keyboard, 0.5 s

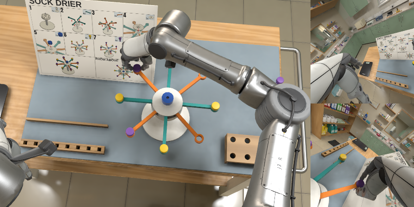R -56 982 489, 0 100 0, -100 0 3, 13, tips 15 28 134, 17 67 136, 7 49 67, -11 46 60. L -282 682 157, 0 100 0, 64 0 -77, 104, tips 9 10 133, 25 -112 135, 6 -113 135, -11 -113 131. Base. Camera 1165, 0 94 35, 100 -1 0

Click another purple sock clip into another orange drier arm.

R> d14 r56 w12 e3 z14 thumb -2 -11 0 index -1 15 0 middle 0 -2 7 ring 0 -2 7
